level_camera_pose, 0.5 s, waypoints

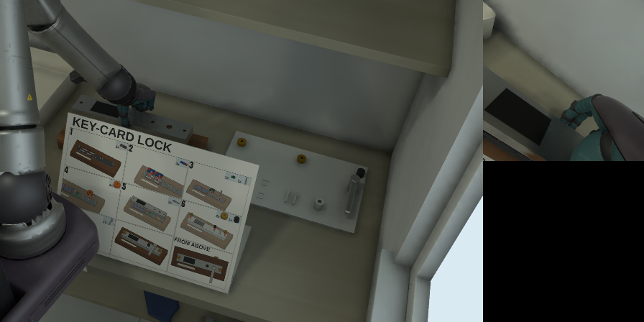R -179 1024 1078, 0 100 -1, 28 1 96, 49, tips 15 15 125, 23 78 125, 6 78 125, -10 42 56, -22 42 51. Base. Camera 1938, 7 73 68, 100 -9 0
R455756520500600499528501596049t500500500i500500500m500500500r500500500l500500500 B500500500

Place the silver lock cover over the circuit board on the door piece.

R455758519500600499528501596035t503536490i499482497m500482495
